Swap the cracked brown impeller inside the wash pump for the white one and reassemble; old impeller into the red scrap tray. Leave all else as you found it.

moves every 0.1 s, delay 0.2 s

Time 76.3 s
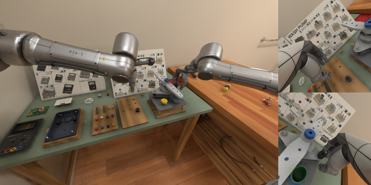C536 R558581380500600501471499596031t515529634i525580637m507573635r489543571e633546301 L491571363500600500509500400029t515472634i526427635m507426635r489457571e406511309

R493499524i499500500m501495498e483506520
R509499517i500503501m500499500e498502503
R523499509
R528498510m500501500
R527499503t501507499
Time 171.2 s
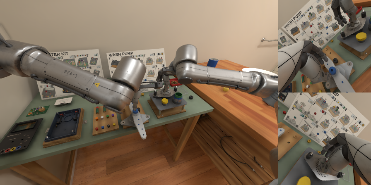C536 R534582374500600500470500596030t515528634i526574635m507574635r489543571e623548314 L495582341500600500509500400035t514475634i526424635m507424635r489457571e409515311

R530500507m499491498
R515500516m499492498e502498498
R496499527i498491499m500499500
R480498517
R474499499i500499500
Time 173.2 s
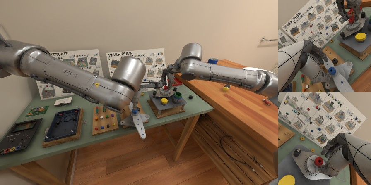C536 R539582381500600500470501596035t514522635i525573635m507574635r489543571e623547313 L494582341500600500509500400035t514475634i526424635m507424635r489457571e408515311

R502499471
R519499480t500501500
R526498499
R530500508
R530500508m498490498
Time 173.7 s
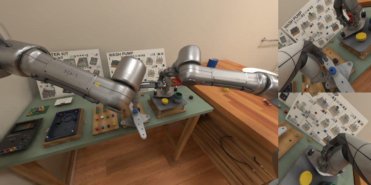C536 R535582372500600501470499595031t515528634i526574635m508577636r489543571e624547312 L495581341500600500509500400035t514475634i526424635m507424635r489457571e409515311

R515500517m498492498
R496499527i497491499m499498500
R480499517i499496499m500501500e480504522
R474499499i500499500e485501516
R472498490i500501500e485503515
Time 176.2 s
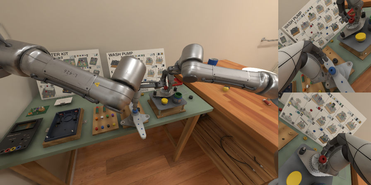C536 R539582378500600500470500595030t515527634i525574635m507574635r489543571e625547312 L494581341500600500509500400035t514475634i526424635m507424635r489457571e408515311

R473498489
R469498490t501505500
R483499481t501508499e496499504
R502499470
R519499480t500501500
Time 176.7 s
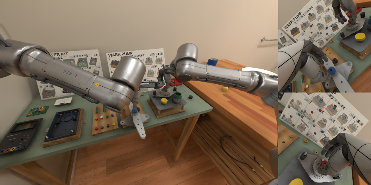C536 R533582380500600500470500595034t514523635i525574635m507574635r489543571e620549317 L494581341500600500509500400035t514475634i526424635m507424635r489457571e408515311

R526499499t500499500
R530500508
R530500507m499491497
R515500516m499492497
R495499526i499491499m500498499
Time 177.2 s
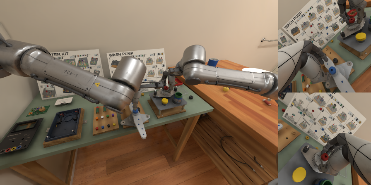C536 R541582375500600500470500595035t515528634i527579636m507579637r489543571e628546309 L495581341500600500509500400035t514475634i526424635m507424635r489457571e409515311

R480499517i500496500m500501501
R474499499i500499500
R472498491i500501500
R471498490
R484499480t501509499
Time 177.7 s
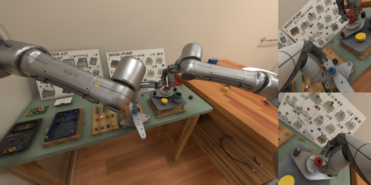C536 R539582381500600499470501596035t514522635i526573635m507574635r489543571e623548313 L494582341500600500509500400035t514475634i526424635m507424635r489457571e408515311

R502500470e512493488
R518499480t500501500e519491481
R525498499e517495483
R530500508
R531501508m498491497
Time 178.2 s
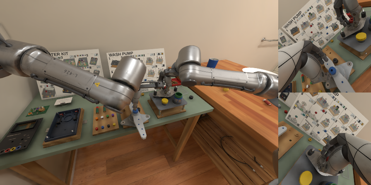C536 R534582372500600501470500595029t515529634i526574635m507575636r489543571e625547312 L495582341500600500509500400035t514475634i526424635m507424635r489457571e409515311

R516500517m499492497
R496499526i498492499m500498500
R480499516m500501501
R474500498i500499500
R472498491m500501500
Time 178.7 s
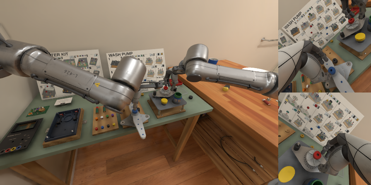C536 R543582381500600500470500595029t515528634i526574635m506572634r489543571e626547310 L494581341500600500509500400035t514475634i526424635m507424635r489457571e408515311

R471498491i500501500
R484499481t501508499
R502500470
R518499480t500501500
R526498499
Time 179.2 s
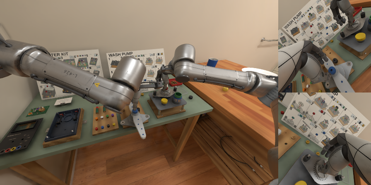C536 R532583377500600500470500595031t515527634i525574635m506574635r489543571e620549316 L494582341500600500509500400035t514475634i526424635m507424635r489457571e408515311

R530500508t500499500e516491482
R530500507m499491498e515491482
R515500516m500492498
R496499527i498491499m500498500
R481499517m500501500
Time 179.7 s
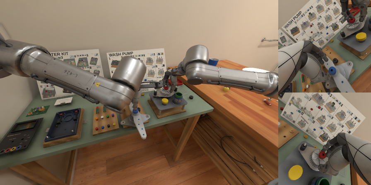C536 R543582375500600500470500595034t515527634i527581636m507575635r489543571e629545307 L495581341500600500509500400035t514475634i526424635m507424635r489457571e409515311

R474500499i500499500
R472498490
R471498490i501501500
R484498481t502509499
R502500471
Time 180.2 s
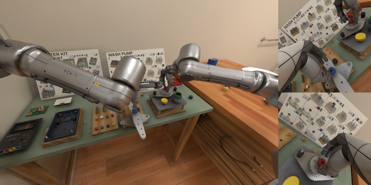C536 R536582380500600500470500595037t513520635i525573635m507574635r489543571e622548315 L494581341500600500509500400035t514475634i526424635m507424635r489457571e408514311

R518499480t500501500
R526498499
R531499508
R532500507m498491498
R509500505m499491498
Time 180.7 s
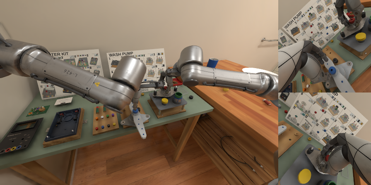C536 R537582373500600501469499595033t515528634i526574635m509582637r489543571e626548312 L495581341500600500509500400035t514475634i526424635m507424635r489457571e409514311

R487500507500498500500i496491499m499497500
R481499505500482500500i497490498m500501500
R489499502500465499500i498493499e502497498
R499498500501455500500i500499500
R501498499501456501500i501502500
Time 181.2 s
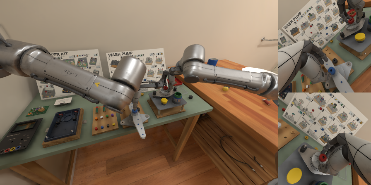C536 R539583377500600500461500592029t515528634i525573635m506573635r489543571e626548310 L494581341500600500509500400035t514475634i526424635m507424635r489457571e408514311

R501498499500472501500i501503500
R499497500500489501500t500501500i501499500m500499500
Rt501504500i500497500m500496500
R500498499500499500500
Rt501504500i500497500m500496500
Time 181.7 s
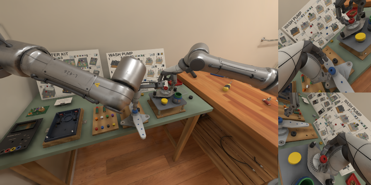C536 R539583377500600500418500557029t515528634i526573635m507574635r489543571e627546309 L494582341500600500509500400035t514475634i526424635m507424635r489457571e408515311

R500499499500500500500t501503500i500497500m500496500
R499499499t500503500m500496500
Rt500501500i500501500m500498500
Rt501511497i499496499m500495498r500500499
R499499498500504500500t502524491i498489497m499490495r500500497
R499499498500522500500t502526490i498488496m499489494
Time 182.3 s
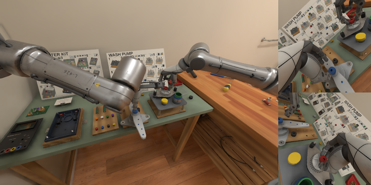C536 R539582377500600500418500557020t516532634i526569635m507568635r489543571e627546309 L494582341500600500509500400035t514475634i526424635m507424635r489457571e408515311

R499499498500541500500t502522492i499490497m499490496r500500497
R498499498500551500500t502524491i498488496m500489496r500500497
R497499498501554500500t502527489i498486495m500487495r500500497
R497499499501555499500t503530487i497485495m499485494r500500497
R497499499501552499500t503532486i497485495m499484493r500501497
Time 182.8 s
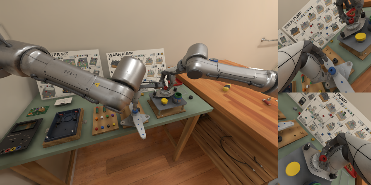C536 R539582377500600499452501588016t516535633i526568635m507567634r489544567e627546309 L494582341500600500509500400035t514475634i526424635m507424635r489457571e408515311

R499499500500534499500t503532486m499483492r500501497
R501499499500514499500t502528489i498491497m499483493r500501497
Rt503532486i498491496m498481491r500501498
R501499499t503532486
Rt503530487m500483492r500502499 L500501499
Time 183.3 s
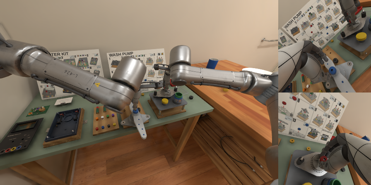C536 R539582377499600500518500598015t516535634i526564634m507569635r489545562e617548319 L495582341500600500509500400035t514475634i526424635m507424635r489457571e409515311

Rt502529488i497490497m500484493 L500509499
Rt502528489i497491497 L500517499
Rt502527489m500485493 L500521499
Rt502526489 L500520499t500498500i500502500m500502500
Rt502526490i498491497 L500516499t501495500i500505500m500505500
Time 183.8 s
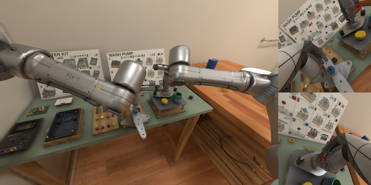C536 R538582377500600500518500598014t516536634i526565634m506568635r489547560e617548320 L495585341500600500509500400035t514475634i526424635m507424635r489457571e409517312

Rt502526490 L500511499t501495500e501505502
Rt502526490i498492497 Lt501495500i500505500m500505500e500502501
Rt501520493i498494498m499489496 Lt501496500i500505500m500505500
Rt500507498i499498499m500496498 Lt501496500i500505500m500505500
Rt500499500i500501500m500501500 Lt500500499i500501500m500501500
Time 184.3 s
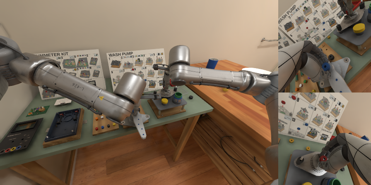C536 R538582377500600500518500598015t516535634i526565634m507568635r489547560e616548320 L495593341500600500509500400024t515470634i526429635m507429635r489457571e410522314

Lt501490497i499505498m500504498r500500499
R501497499 Lt502479493i498510496m500509495r500500497
R502486499500499500500t500501500i499500500 Lt503472490i498513495m500513494
R506475500500496500500t500499500i500502500m500502500 Lt503473490r500500497
R522471504500491500500t499495500i499505500m500505500r500499503 L499492498t502474490i498513496r500500497
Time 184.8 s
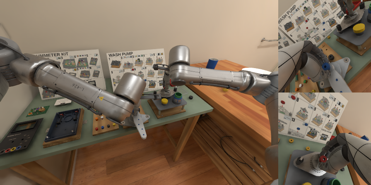C536 R539582377500600500519500598019t516533634i527567635m507569635r489547560e616548320 L495593341500600500509500400020t516468634i526432635m507432635r489457571e410522314

R538477508500486500500t499495500m500504500r500499505e530485470 L499485498t502474490r500500497
R550487510500482500500r500499506e537487460 L500481499t502474491m499512495r500500497
R554494511501480500500r500499506e536491457 L500481499t502475491r500499497
R555498512501478500500r500499505e531491458 L499481499t502475491r500499497
R554500512500477501500r500498504 L499482499t502475491r500499497
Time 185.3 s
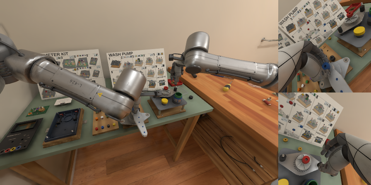C536 R550572380500600500504500600028t515528634i526572635m507573635r489546564e627541309 L495589341500600500509500400018t516466633i526432635m507432635r489457566e409519313

R554502512500476501500 L498482499t502475491
R551508512501477500500 L499483499t502475491r500499498
R541523509501479500500i500501500 L499490499t502475491
R527537506501481500500 Lt502475491i497514495r500498499
R514543502500485500500 Lt502475491
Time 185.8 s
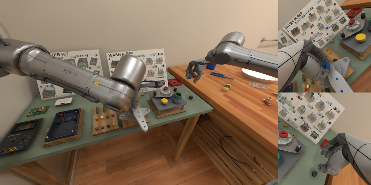C536 R577573386500600499465501594029t515528634i526573635m507573635r489543571e639537291 L494581341500600500509500400017t516466634i526432635m507432635r489455561e408514311

R504540500500489500500 L499498499t502475490
R499531498501494500500 Lt502475490
R498523498501497500500 Lt502475490
R499512498 Lt502475491
Lt502475491
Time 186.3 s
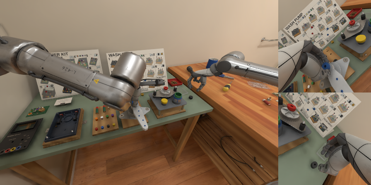C536 R587593389500600500440500580029t515528634i526574635m507573635r489543571e640543289 L494579341500600500509500400018t516466633i526432635m507432635r489453560e408513310

R499499499 Lt502475491
Lt502475491
Lt502475491
Lt502475490
L499492499t502475490
L499479499t502475491
L500466499501501500500t501475491
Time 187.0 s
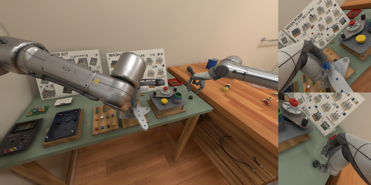C536 R587597389500600500439500580029t515528634i526574635m507573635r489543571e640544289 L494579341500600500509500400018t516466634i526432635m507432635r489453560e408513310

L501460499t501475491
L506460504t501475491e506478491
L514465511500501500500t501475491e514482496
L522474518t501475490e523490503
L528485522t501475490e529499509
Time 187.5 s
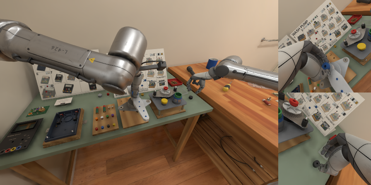C536 R587596389500600500439499580029t515528634i526574635m507573635r489543571e640544289 L496564342500600501508501400018t516466634i526432635m507432635r489453560e408504306

L531494525501501499500t501475490e533504512
L532498525t501475491
L532499525501501499500t501475491
L532499525t501475491
L532499526502501499500t501475491
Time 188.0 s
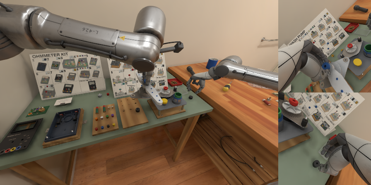C536 R587597389500600500439500580029t515528634i526574635m507573635r489543571e640544289 L510557354500600500506500400017t516466633i526432635m507432635r489453560e422503310

L532500526502501499500t501475491
L532500526t501475491
L532500525501501500500t501475490e541510503
L530503524t501475490e540511502
L526507521502501499500t501475491e534513502
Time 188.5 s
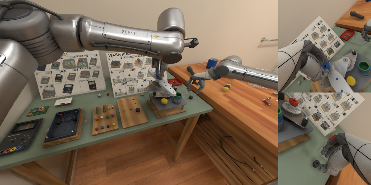C536 R587597389500600500439500580029t515528634i526574635m507573635r489543571e640544289 L527557367501600500505500400018t516466634i526432635m507432635r489453560e441507314

L518511515t501475491
L508512507t501475491
L501510501t501475491
L499506498t500475491
L499503498t500475491
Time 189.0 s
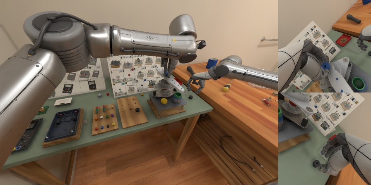C536 R587596389500600500439500580029t515528634i526574635m507573635r489543571e640544289 L538561377501600501504501400018t516466634i526432635m507432635r489453560e455512314

Lt500475490
Lt500475490
Lt500475491
Lt500475491
L498499498t500475491
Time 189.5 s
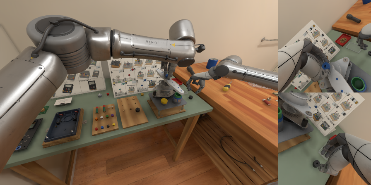C536 R587596389500600500439499580029t515528634i526574635m507573635r489543571e640544289 L538563377501600501504501400017t516466633i526432635m507432635r489453560e455513315

L498500498t500475491
L498501499t500475491
L499502499t500475491
L499501498500499500500t500475490
L498500498500497500500t500475490
L499499498500499500500t500475491
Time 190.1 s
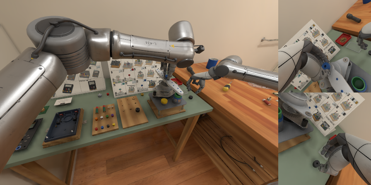C536 R587596389500600500439500580029t515528634i526574635m507573635r489543571e640544289 L538564377501600501504501400018t516466634i526432635m507432635r489453560e454514315

L500499499500503500500t500475491
L500499499500505500500t500476491
L499500498500502500500t500475491
Lt500475491
L499500498t500475491
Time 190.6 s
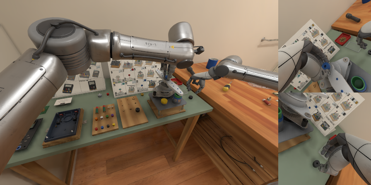C536 R587596389500600500439500580029t515528634i526574635m507573635r489543571e640544289 L538565377501600501502501400018t516466634i526432635m507432635r489453560e454514316

L499501498t500475491
Lt500475491m500511495
L499501499500499500500t499475490
Lt499475490
L499500499500498500500t499475490
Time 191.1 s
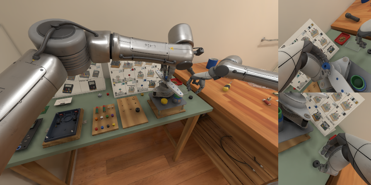C536 R587596389500600500439500580029t515528634i526574635m507573635r489543571e640544289 L538566377501600501502501400018t516466634i526432635m507432635r489453560e454515316

Lt499475491
Lt499475491i498514495
Lt499475491
Lt499475491
Lt499475491
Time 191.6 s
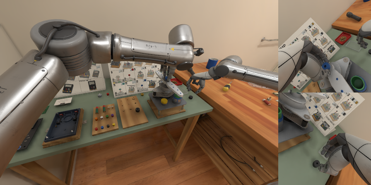C536 R587596389500600500439500580029t515528634i526574635m507573635r489543571e640544289 L538567377501600501504501400018t516466633i526432635m507432635r489453560e455515316

L499500499t499475491
Lt499475491
L499501498t499475491
L499500498501501500500t499475491
L500499499501503500500t499475491
L499499499500501500500t499475491
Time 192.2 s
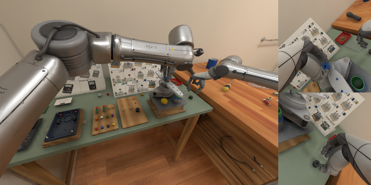C536 R587596389500600500439500580029t515528634i526574635m507573635r489543571e640544289 L538567377501600501504501400018t516466634i526432635m507432635r489453560e455515316

L497499498500495500500t499475491
L496499498500496500500t499475491
L497499498500503500500t499475491
L499499498500504500500t499475491
L501499499500497500500t499475491
